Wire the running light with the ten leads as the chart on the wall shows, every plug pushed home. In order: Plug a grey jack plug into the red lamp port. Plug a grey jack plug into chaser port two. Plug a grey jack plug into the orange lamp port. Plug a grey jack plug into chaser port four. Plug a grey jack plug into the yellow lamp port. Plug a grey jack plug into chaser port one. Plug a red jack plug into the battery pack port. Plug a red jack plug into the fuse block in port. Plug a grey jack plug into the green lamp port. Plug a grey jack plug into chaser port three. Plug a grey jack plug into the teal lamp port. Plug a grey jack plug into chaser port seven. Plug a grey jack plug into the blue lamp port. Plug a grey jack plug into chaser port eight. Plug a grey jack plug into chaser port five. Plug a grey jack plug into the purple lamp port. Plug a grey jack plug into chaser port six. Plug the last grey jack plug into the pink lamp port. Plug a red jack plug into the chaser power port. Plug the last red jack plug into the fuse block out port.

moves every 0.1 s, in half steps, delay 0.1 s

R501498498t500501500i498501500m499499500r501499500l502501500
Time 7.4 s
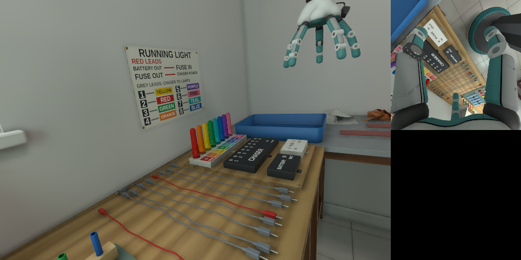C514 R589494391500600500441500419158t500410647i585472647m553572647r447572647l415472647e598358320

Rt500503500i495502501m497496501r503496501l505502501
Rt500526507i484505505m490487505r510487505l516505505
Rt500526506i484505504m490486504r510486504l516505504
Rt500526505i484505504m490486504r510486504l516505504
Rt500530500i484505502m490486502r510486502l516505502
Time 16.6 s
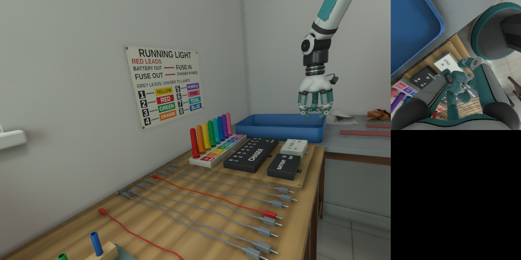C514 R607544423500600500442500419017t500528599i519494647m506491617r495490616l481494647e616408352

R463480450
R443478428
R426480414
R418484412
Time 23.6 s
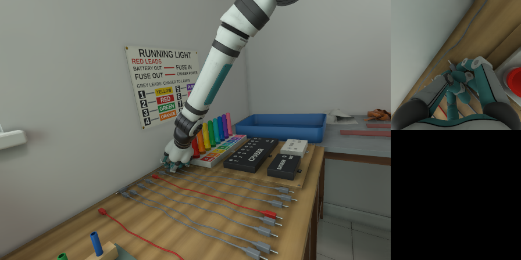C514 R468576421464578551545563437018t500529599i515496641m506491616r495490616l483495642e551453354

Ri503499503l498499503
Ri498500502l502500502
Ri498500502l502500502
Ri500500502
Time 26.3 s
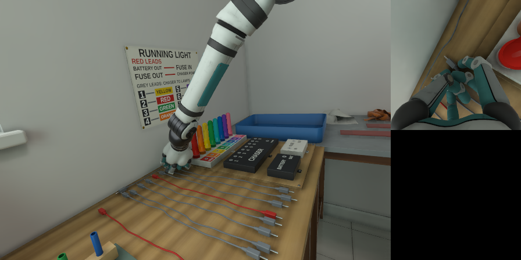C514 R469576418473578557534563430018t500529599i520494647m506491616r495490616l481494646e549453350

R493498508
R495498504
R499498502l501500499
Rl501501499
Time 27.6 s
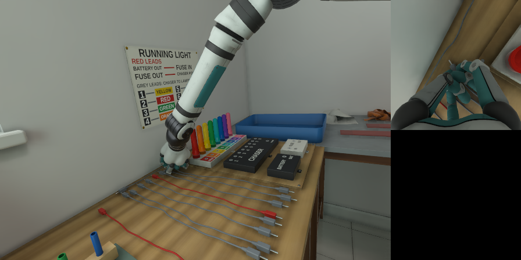C514 R467576419473578557534563430018t500529599i511499643m506491616r495490616l489498643e548455351

Rl513502491
Ri487499492
hold
Ri488499493
hold
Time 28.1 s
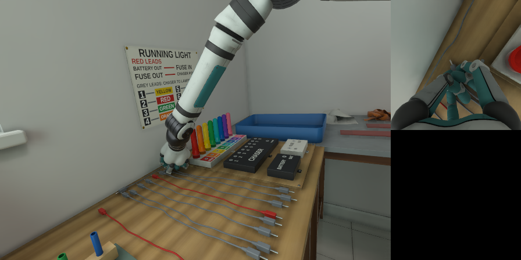C514 R467576419473578557534563430018t500529599i511500642m506491616r495490616l488498643e548455351

hold
R504484500
R506468497499502502500
R511444481495514502500
R516430463488528500500
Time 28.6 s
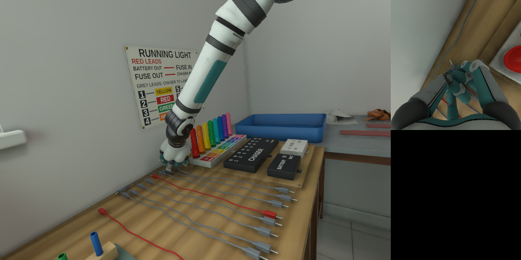C514 R468572419473578557532563429018t500529599i511500642m506491616r495490616l488498643e549452350

R517428443479542500500
R520438429470554502500
R521448420464560503500
R521456416461560504500
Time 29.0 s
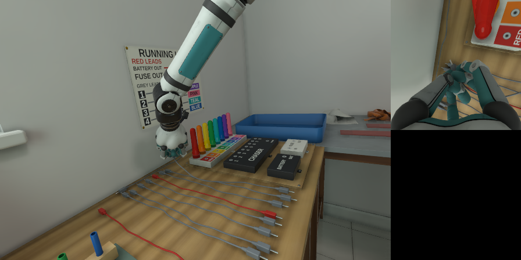C514 R472557404492588547500547412018t500529599i511500642m506491616r495490616l488498643e552440342

R522462414459560508500
R524464418457562513500
R529468422454564518500
R533472431454566523500
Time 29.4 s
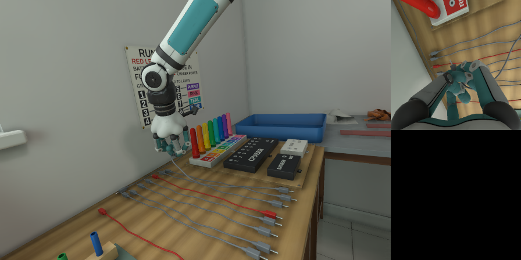C514 R477551387499597524461521410018t500529599i511500642m506491616r495490616l488498643e555435340

R539478446453570527500
R541484466455572532500
R545492493462572536500
R547498519468570537500
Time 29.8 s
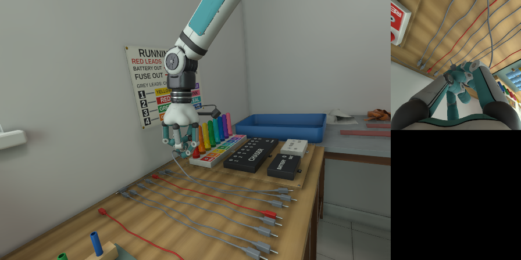C514 R485547377478598495418479446018t500529599i511500642m506491616r495490616l488498643e569422342

R548506546475566534500
R547512569481562531500
R543520587487556525500
R540526597491550520500
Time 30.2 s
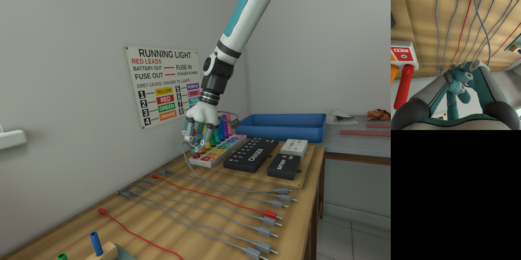C514 R493549388456590496411456487018t500529599i511500642m506491616r495490616l488498643e576419346

R536532597494540515500
R531536594496530511500
R522536576499518506500
R515534556
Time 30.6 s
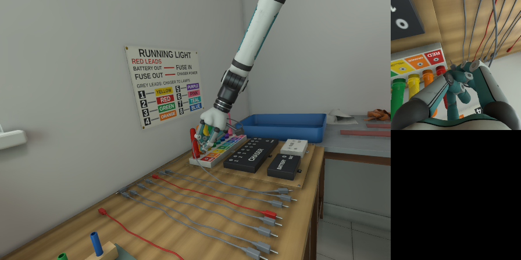C514 R500558410448585505416447513018t500529599i511500642m506491616r495490616l488498643e578426359

R508522532
R504512514
hold
hold
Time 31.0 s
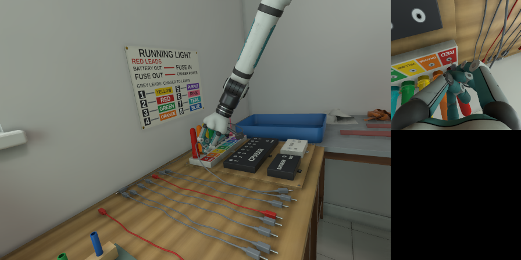C514 R500561415448585505416447514018t500529599i511500642m506491616r495490616l488498643e577429363

hold
hold
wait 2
R502500501502514501500
R501502503504528500500
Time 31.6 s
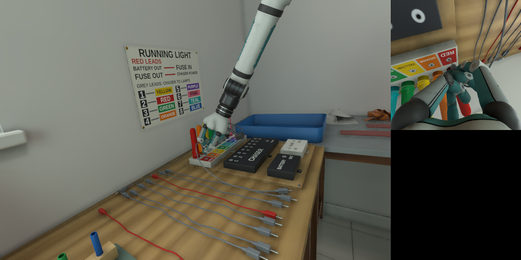C514 R500561415448585506416447514018t500529599i511500642m506491616r495490616l488498643e577429363

R499502502504522500500
R496504503
R495504504
R496504503
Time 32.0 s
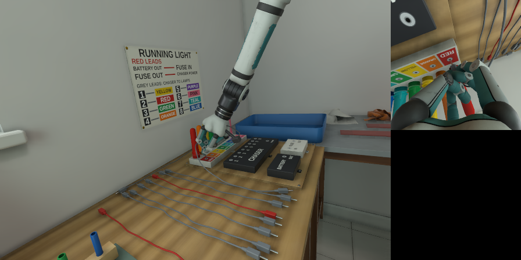C514 R499562416449585515419447523018t500529599i511500642m506491616r495490616l488498643e576429361

R499502502
R499502502
R502502501500500504500
R505502498501500507500
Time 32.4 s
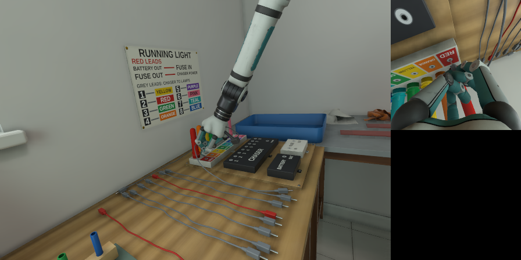C514 R499563416449585515419447523018t500529599i511500642m506491616r495490616l489498643e575430361

R512502495501500510500
R515502494503500511500
R514502496503500511500
R510504499502500508500
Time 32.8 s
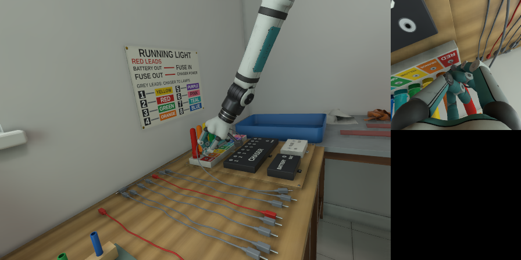C514 R501563415443580516423441523018t500529599i511500642m506491616r495490616l488499642e576429362

R507502499
hold
hold
hold
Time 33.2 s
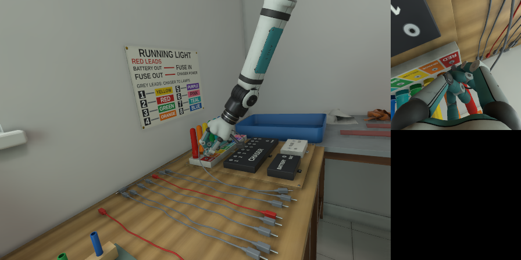C514 R501564415441579517424438522018t500529599i511500641m506491616r495490616l488499642e577430363

R503504499
R503508499
R503510499
R503512499
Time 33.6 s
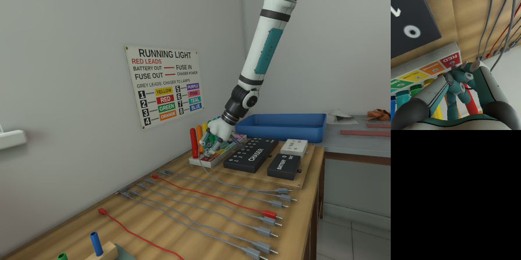C514 R501564415440579517425438522018t500529599i511501641m506491616r495490616l489500642e576430363

R504512497
R504508497
R503508499500500500500
hold
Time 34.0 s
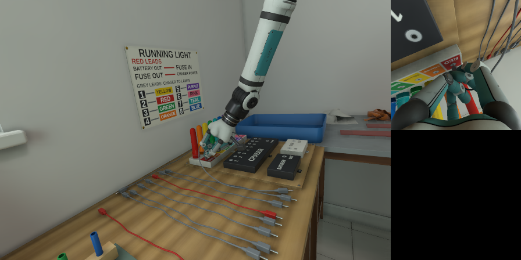C514 R502566415440578517425438522018t500529599i511502641m506491616r495490616l489500642e576431364

hold
hold
Ri506498500l495498499
Ri506496500l494497500
Ri506495500l494496500
